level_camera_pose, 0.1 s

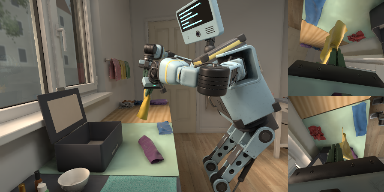R 0 46 1190, -25 96 -10, 96 24 -12, 2. L 13 126 985, -31 68 66, -92 -5 -38, 3. Base. Camera 389, -1 14 99, 100 5 0
R500512548475596490596524488002 L503532496469568566408495462003 B500500500

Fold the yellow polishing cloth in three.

R499509547472596505595529488000 L505540500463563569410496456003
